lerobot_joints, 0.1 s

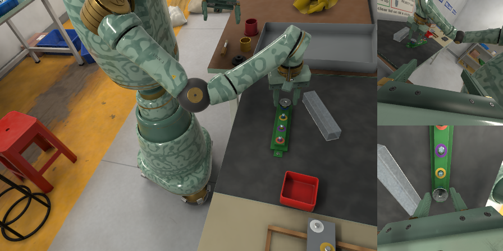R joints 49 26 -37 82 91 -132 165, 529 -245 48, 0 -1 -100, -100 -3 0, 47. L joints 54 62 -75 132 121 -24 147, 334 48 199, 7 -96 -28, -94 -15 31, 110. Torso joints 346. Base. Camera 398 -884 682, -20 64 -74, 98 10 -18
{"right_j1.pos": 48.6, "right_j2.pos": 26.2, "right_j3.pos": -37.0, "right_j4.pos": 81.9, "right_j5.pos": 90.9, "right_j6.pos": -131.8, "right_j7.pos": 165.5, "right_grip.pos": 42, "left_j1.pos": 53.5, "left_j2.pos": 62.0, "left_j3.pos": -74.9, "left_j4.pos": 131.9, "left_j5.pos": 120.9, "left_j6.pos": -24.3, "left_j7.pos": 147.3, "left_grip.pos": 100, "t1.pos": 345.8, "forward.pos": 0.0, "left.pos": 0.0, "turn_left.pos": 0.0}

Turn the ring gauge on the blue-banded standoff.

{"right_j1.pos": 48.6, "right_j2.pos": 26.4, "right_j3.pos": -37.1, "right_j4.pos": 82.2, "right_j5.pos": 91.0, "right_j6.pos": -131.8, "right_j7.pos": 166.6, "right_grip.pos": 42, "left_j1.pos": 53.5, "left_j2.pos": 62.0, "left_j3.pos": -74.8, "left_j4.pos": 131.9, "left_j5.pos": 120.9, "left_j6.pos": -24.3, "left_j7.pos": 147.3, "left_grip.pos": 100, "t1.pos": 345.8, "forward.pos": 0.0, "left.pos": -0.1, "turn_left.pos": 0.0}
